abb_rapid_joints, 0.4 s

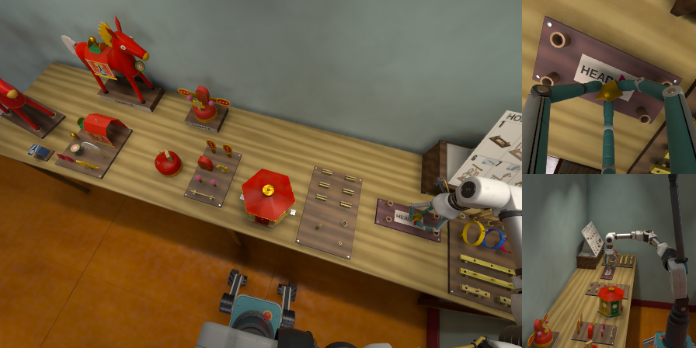R joints 125 73 -117 76 -82 85 -78, 583 -524 46, 0 0 -100, -19 -98 0, 23, tips 0 -18 199, 15 9 199, -16 8 199. Torso joints 179. Base. Camera 241 3 939, 40 10 -91, 23 -97 -1
MoveAbsJ [124.9,72.8,-117.5,75.8,-82.4,84.7,-77.8], vmax, fine, tool0;
g_MoveTo 22.8;
Set_thumb [0.0,-17.5,198.9];
Set_index [15.2,9.0,198.6];
Set_middle [-16.2,8.4,198.8];
Set_torso [179.0];
Set_base [0.0,0.0,0.0];

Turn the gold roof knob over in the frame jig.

MoveAbsJ [124.2,73.4,-116.0,76.9,-83.1,85.4,-97.4], vmax, fine, tool0;
g_MoveTo 7.9;
Set_thumb [0.0,-5.7,195.3];
Set_index [2.6,0.4,193.8];
Set_middle [-3.1,-1.0,193.8];
